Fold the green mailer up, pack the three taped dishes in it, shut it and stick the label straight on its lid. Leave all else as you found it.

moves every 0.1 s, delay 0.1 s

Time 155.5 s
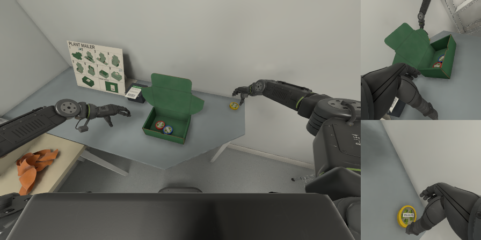C556 R590634387500600500476500597071t513498604i518581606m504581605r489581602l477581590e602560296 L425619337515598510417518447081t512510603i518411604m503410605r489410602l477412586e374561255 E500556

R502536502
R502537501
R501533499
R501528498
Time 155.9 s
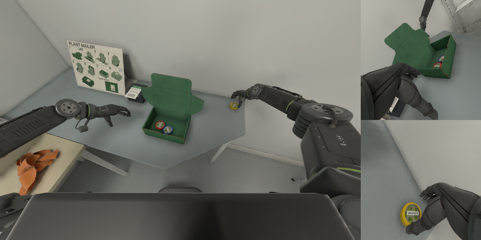C556 R591643387500600500475500597071t513498604i518581606m504581605r489581602l477581590e597567298 L425619337515598510417518447081t512510603i518411604m503410605r489410602l477412586e374561255 E500556

R500518498
hold
hold
Rt500503500i500498500m500498500r500497500l500497501
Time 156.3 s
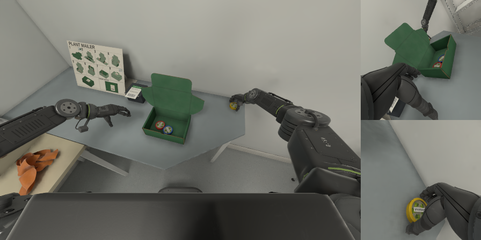C556 R591651387500600500476500597071t513498604i518581606m504581605r489581602l477581590e591573299 L425619337515598510417518447081t512510603i518411604m503410605r489410602l477412586e374560255 E500556

Rt500505500i500496500m500495500r500495500l500495502
Rt500505500r500495500l500495502
Rt500505500i500496500m500495500r500495500l500495501
Rt500505500i500496500m500495500r500495500
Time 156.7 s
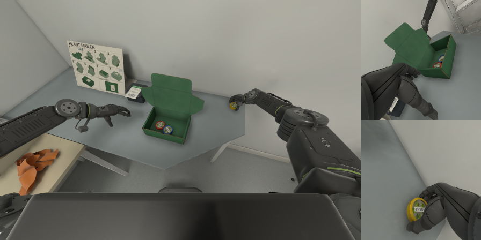C556 R591651387500600500476500597063t513502604i517577606m504577605r489577602l477575592e591574299 L425619337515598510417518447081t512510603i518411604m503410605r489410602l477412586e374560255 E500556

Rt500505500m500495500r500495500l500497500
Rt500505500i500496500m500495500r500495500l500497499
Rt499500500i500496500m500500499r500495500
Ri500496500r500495500l500497500
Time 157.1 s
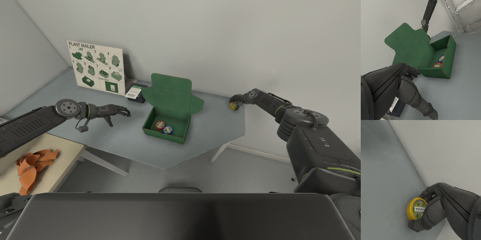C556 R591651387500600500476500597054t513506604i517572606m504573606r489570602l477569592e591574299 L425619337515598510417518447081t512510603i518411604m503410605r489410602l477412586e374561255 E500556

Ri500496500r500495500l500495500
Rt500505500i500500499m500499500r500499500l500501500
Rt501510500i500499500m500498501r500501500
Rr500501500
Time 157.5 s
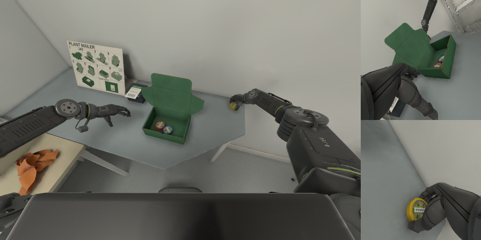C556 R591651387500600500476500597054t512505604i517571605m504573605r489567602l477567592e591574299 L425619337515598510417518447081t512510603i518411604m503410605r489410602l477412586e374560255 E500556

Ri500496500m500497500r500499500l500499500
Rm500495499l500499500
hold
Rm500496500
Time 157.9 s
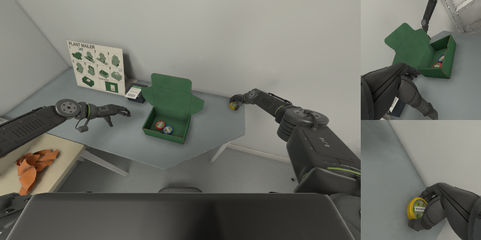C556 R591651387500600500476500597053t513507605i518571605m503573605r489568602l477568592e591574299 L425619337515598510417518447081t512510603i518411604m503410605r489410602l477412586e374560255 E500556

hold
hold
R500490499
R500479498
R498465496e525469495
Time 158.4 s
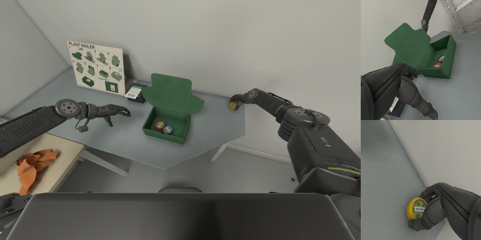C556 R591650388500600500475500597053t513507605i518571605m503573605r489568602l477568592e592573299 L425619337515598510417518447081t512510603i518411604m503410605r489410602l477412586e374561255 E500556

R494457491e530459493
R483460479t499508499r501498500
R471470465
R460480452
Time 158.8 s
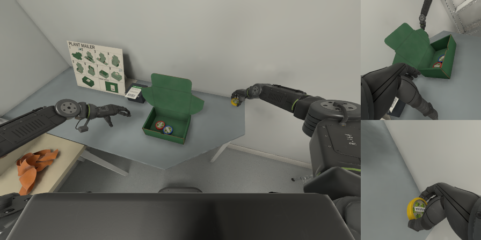C556 R587637383501600501476500597053t513507604i518571605m503572605r490568602l477568592e603558296 L425619337515598510417518447081t512510603i518411604m503410605r489410602l477412586e373561255 E500556

R453487444499500501500
R449490440
R447490440
R447489441500501501500
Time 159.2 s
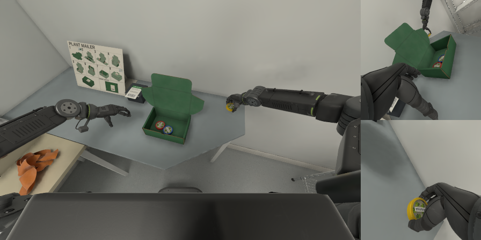C556 R574634368501600500476501597053t513506604i518571605m503572605r490568602l477568592e610551291 L425619337515598510417518447081t512510603i518411604m503410605r489410602l477412586e374561255 E500556

R447489442
R447489443
R447489443
R447490447e497508503
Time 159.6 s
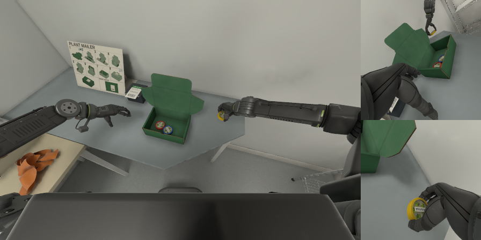C556 R557630350500600500477500597053t513506604i518571605m503572605r490568602l477568592e615552285 L425619337515598510417518447081t512510603i518411604m503410605r489410602l477412586e374561256 E500556

R446491451e490508512
R444492460e481509522
R442493469500501501500e471512530
R439494482e461513537
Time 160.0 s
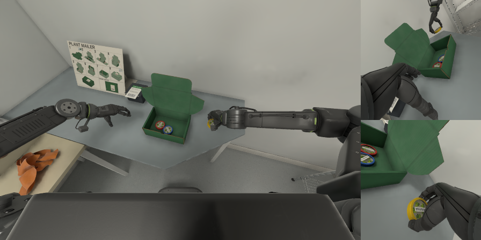C556 R538627335500600500477500597053t513506604i518571605m503572605r490568602l477568592e610556290 L425619338515598510417518447081t512510603i518411604m503410605r489410602l477412586e374561256 E500556

R436496493e452513541
R433497504e445512542
R431498512500501500500e438513540
R430498519e434512536
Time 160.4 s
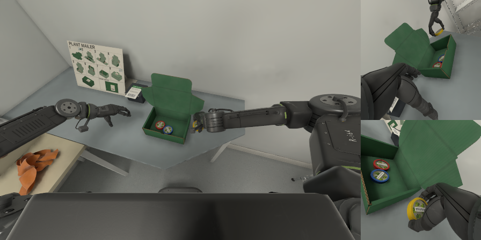C556 R520627334500600500478500597053t513506604i518571605m503572605r490568602l477568592e599559299 L425619338515598510417518447081t512510603i518411604m503410605r489410602l477412586e374561256 E500556

R432501521e434511530
R444513518e444515520
R460525512e457518511
R478532507e472520503
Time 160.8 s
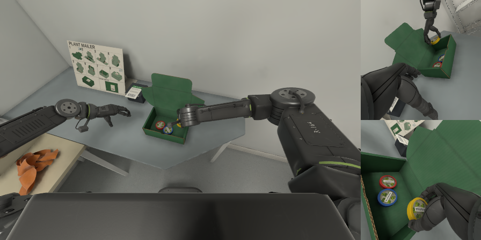C556 R498630341501600499479501598053t513506604i518571605m503572605r490568602l477568592e576564310 L426619337515598510417518447081t512510603i518411604m503410605r489410602l477412586e374561255 E500556

R491531503e484518499
R498522501
R501513499
hold
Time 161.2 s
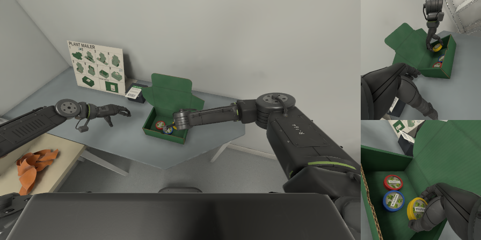C556 R495638342500600500479500598053t513506604i518571605m503572605r490568602l477568592e572569310 L426619337515598510417518447081t512510603i518411604m503410605r489410602l477412586e374561255 E500556

hold
hold
hold
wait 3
R502499500
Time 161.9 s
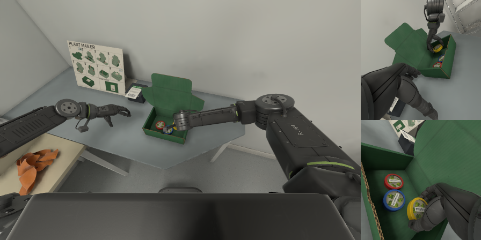C556 R495639342500600500479500598053t513506604i518571605m503572605r490568602l477568592e572569310 L426619337515598510417518447081t512510603i518411604m503410605r489410602l477412586e374561255 E500556

hold
hold
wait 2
R501509499
R501519499
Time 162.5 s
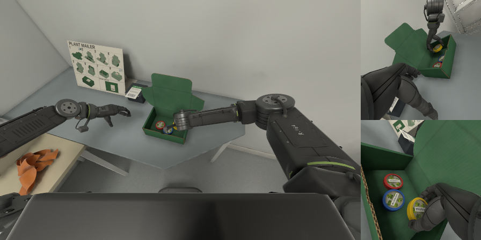C556 R496638342500600500479500598053t513506604i518571605m503572605r490568602l477568592e572569310 L426619337515598510417518447081t512510603i518411604m503410605r489410602l477412586e374561255 E500556

R501525499
R501525499
R501522499
R501518499t500506500i500498500m500498499r499499500
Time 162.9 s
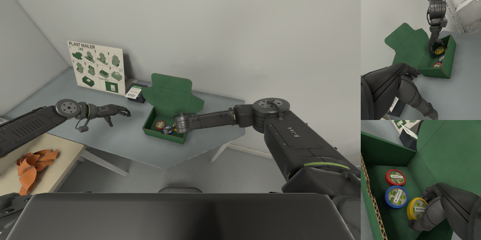C556 R496645342500600500479500598053t513506604i518571605m503572605r490568602l477568592e571573309 L426619337515598510417518447081t512510603i518411604m503410605r489410602l477412586e374561255 E500556

Rt500502500i500499500m500499500r500499500
R501506499t500499500i500501500m500501500r500501500
Rt500499500i500501500m500501500r501502500l500502500
Rt500498500i500502500m500502500r500503500l500503500
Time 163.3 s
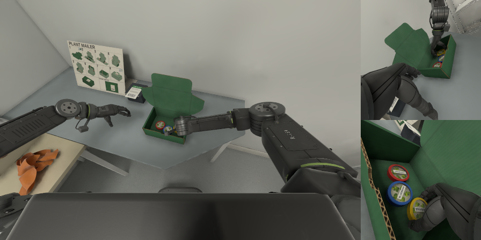C556 R496650343500600500479500598055t513505604i518571605m503573605r489568602l477568592e570576308 L426619337515598510417518447081t512510603i518411604m503410605r489410602l477412586e374561255 E500556

Rt500498500i500503500m500503500r500503500l500504500
Rt500494500i500506500m500506500r500507500l500506500
R501499499t500494500i500507500r500510500l500508498
Rt500496500
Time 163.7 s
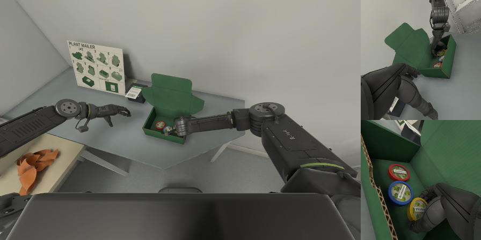C556 R496650342500600500479500598061t513503604i518575605m503577605r490572602l477573592e570576308 L426619337515598510417518447081t512510603i518411604m503410605r489410602l477412586e374561255 E500556

Ri500502500l500504498
hold
hold
R501489499e500491504
R501477499
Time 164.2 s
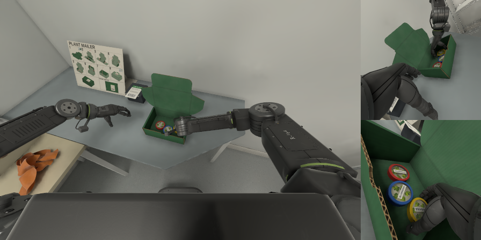C556 R496650342500600500479500598069t513498604i518580605m503580605r490580602l477577591e570576308 L426619337515598510417518447081t512510603i518411604m503410605r489410602l477412586e374561255 E500556

R501460499
R502447498
R508443490500499500500e517468506
R514445480500496500500e524469502
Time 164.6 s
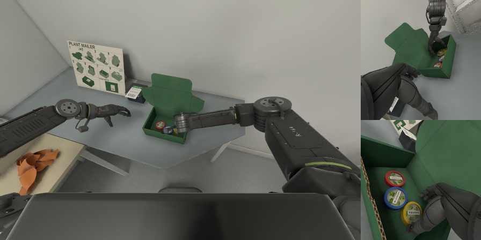C556 R496640342500600500479500598069t513498604i518580605m503580605r490580602l477577591e573570309 L426619337515598510417518447081t512510603i518411604m503410605r489410602l477412586e374561255 E500556

R524453467500494500500e534471496
R531461458500492500500e541475490
R532470458500492500500e538478488
R527478464499493500500e532480489
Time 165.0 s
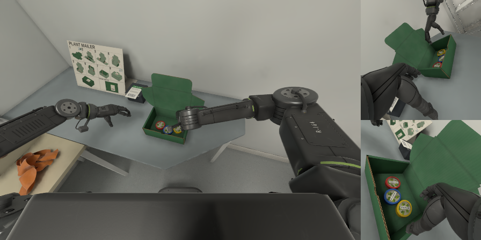C556 R502624334500600501474499596069t513498604i518580605m503580605r490580602l477577591e582561309 L426619337515598510417518447081t512510603i518411604m503410605r489410602l477412586e374561255 E500556

R518486475499495499500e519486493
Re509491497
hold
hold
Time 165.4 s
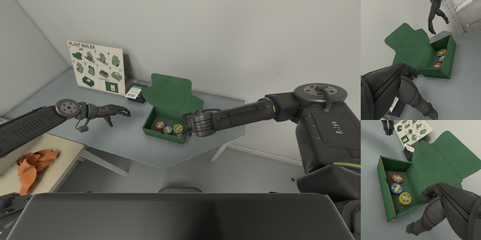C556 R508619325500600500467500595069t513498604i518580605m503580605r490580602l477577591e590556306 L425619338515598510417518447081t512510603i518411604m503410605r489410602l477412586e374561256 E500556

hold
hold
B499503497
B498512488
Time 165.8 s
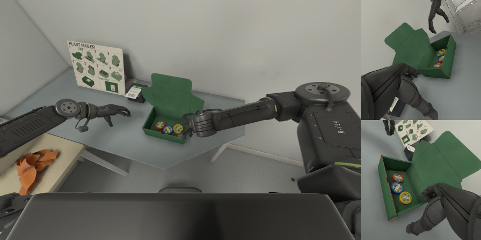C556 R508618325500600500467500594069t513498604i518580605m503580605r490580602l477577591e590555306 L425619337515598510417518447081t512510603i518411604m503410605r489410602l477412586e373561255 E500556

B495525475
B493537463
B492546454
B492552447
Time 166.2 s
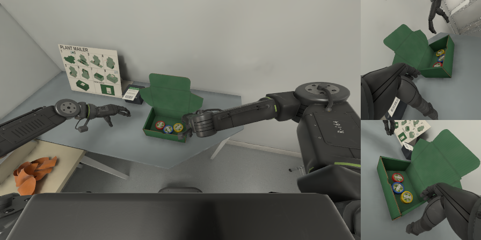C556 R508618325500600500467500594069t513498604i518580605m503580605r490580602l477577591e589555307 L425619337515598510417518447081t512510603i518411604m503410605r489410602l477412586e373560256 E500556

B491555444
B491554445
B492549450
B493541457
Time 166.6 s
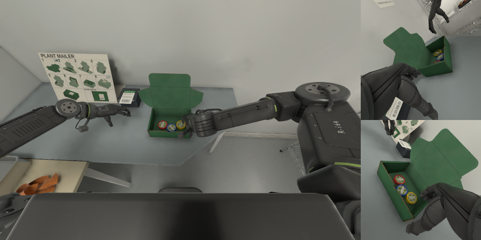C556 R509618325501600500467500594069t513498604i518580605m503580605r490580602l477577591e591555307 L426619338515598510417518447081t512510603i518411604m503410605r489410602l477412586e375561256 E500556

B494532468
B496520480
hold
hold
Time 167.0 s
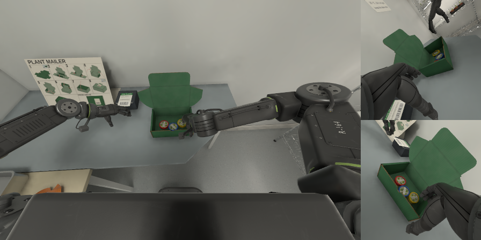C556 R509618325501600500467500594069t513498604i518580605m503580605r490580602l477577591e592555307 L427619338515598510417518447081t512510603i518411604m503410605r489410602l477412586e376561256 E500556

R501501502t500501500 L504497501t500499500i500501500m500501500r500501500 B500500500
R488505514500498500500t500495500i500505500m500505500r500505500l499508497 L503491506r500505500l500503502
R473510529500496500500t500491499i500509499m500510500r500510500l500507497 L502484514500501499500t500493502i500503501m500503501r500504500
R465514540500494500500l500506497 L506472526499502498500t500498501m500504500
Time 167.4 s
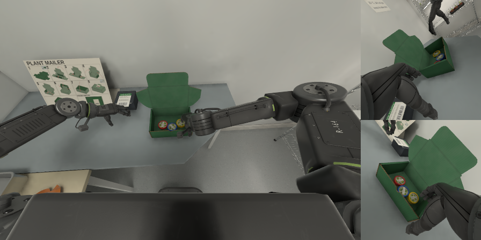C556 R505620329500600500466501594078t513494604i518585605m503585605r490585603l477582589e587556308 L426617339515598510417518447081t512508604i517415606m503412605r489414602l477414587e374561257 E500556

R465517546501493501500i500504499l500506497e464505514 L512463537499503498500m500503500
R469520543501494501500 L518460544499503498500
R475524537501495501500 L521462548500503499500
R482528527 L524472551500502499500
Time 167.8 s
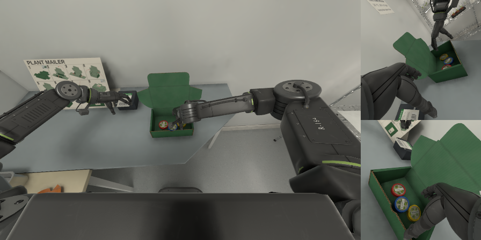C556 R496625341501600499460501592081t513490603i518589604m503590605r490590602l477587586e579557311 L430607350517598508416519449079t512507604i517416606m503415605r489414602l477415587e378565264 E500556

R488533519501498501500 L526482554500502499500
R494536513 L529493556500502499500
R498539509 L532501556
R500540506e488523496 L535507548
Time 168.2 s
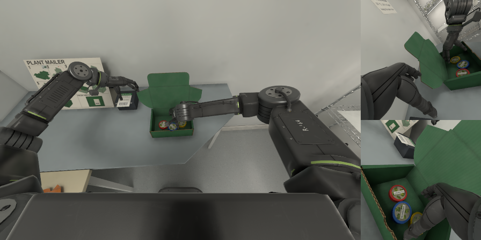C556 R492637348500600500458500591081t513490603i518589604m503590605r490590602l477588586e571565311 L439602370519598507415520451080t512507604i517416606m503415605r489414602l477415587e392571286 E500556

R501540505e487522496 L537511538501501500500
R500535503 L538513523501500500500
R501529501 L538515511e523505518
R500519499 L534514503
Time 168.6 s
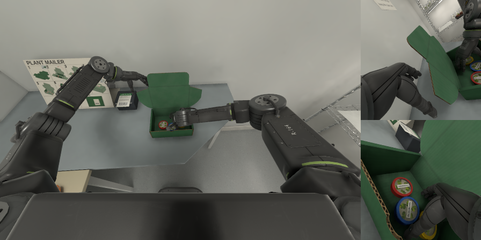C556 R491648349500600500458500591081t513490603i518589604m503590605r490590602l477588586e568570310 L449605379520598507415520452080t512507604i517416606m503415605r489414602l477415587e401572294 E500556

R501510499 L528511500
L519507499
hold
hold
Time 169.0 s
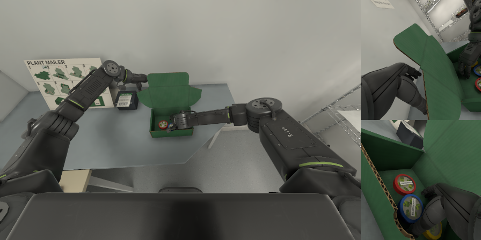C556 R491651350499600501458498591081t513490603i518589604m503590604r490590602l477588586e567573310 L457609380519598508415521452080t512507604i517416606m503415605r489414602l477415587e405574298 E500556

L501501500
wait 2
Rm501500502
L500499498500500499500t500502499i500497499m500497500r500498500l499498499
L499498489498499496500
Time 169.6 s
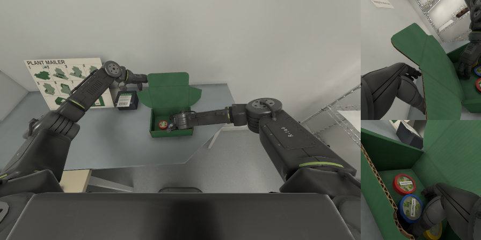C556 R491651350499600502458498591081t513489603i518589604m503590605r490590602l477588586e567573310 L457609380520598508415521451080t512507604i517416606m503414605r489414602l477415587e405574298 E500556

L497496480497497493500t500501500i500498499m500499500r500499500l500499500
L496497473496496491500m500501500r500501500
Rt499501500 L497497471495496489500t500498501i501500500m500502500r500502500l500501501
L499499472493495488500i500499500
